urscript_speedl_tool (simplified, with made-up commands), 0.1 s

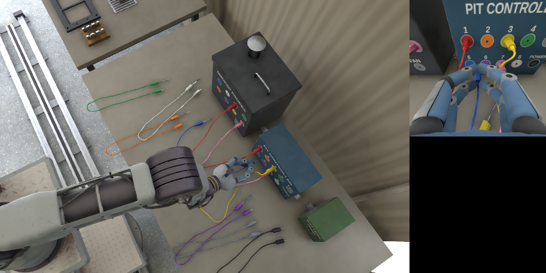R 162 1101 260, 80 34 49, 53 -1 -85, 0, tips 18 -5 146, 18 6 146, -18 9 147, -18 -9 147. Base. Camera 1175, 0 95 32, 100 0 0

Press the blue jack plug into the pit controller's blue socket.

speedl(in_tool([-0.005, -0.035, -0.003, 0.00, 0.00, 0.00]), a=5)
rq_move(255)
set_thumb([0.000, 0.000, 0.000])
set_index([0.000, 0.000, 0.000])
set_middle([0.000, 0.000, 0.000])
set_ring([0.000, 0.000, 0.000])
set_base([0.000, 0.000, 0.00])
